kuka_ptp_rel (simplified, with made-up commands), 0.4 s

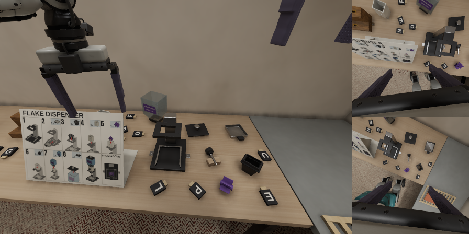R joints -15 146 44 73 -39 115 -155, 381 -303 532, 0 0 -100, 0 -100 0, 128. L joints 122 22 -107 69 -61 97 -135, 529 145 338, 0 0 -100, 0 -100 0, 128. Torso joints 377. Base. Camera 159 -16 560, 79 -15 -60, -19 -98 0

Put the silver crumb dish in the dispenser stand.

R: PTP_REL {A1 0.03, A2 -2.00, A3 -0.57, A4 3.02, A5 -1.27, A6 -2.78, A7 0.30}
R: GRIP(88.0)
L: PTP_REL {A1 -0.66, A2 -0.85, A3 -0.15, A4 -1.70, A5 -0.10, A6 0.17, A7 -0.85}
SET_base({forward 8.1, left 0.0, turn_left -0.04})
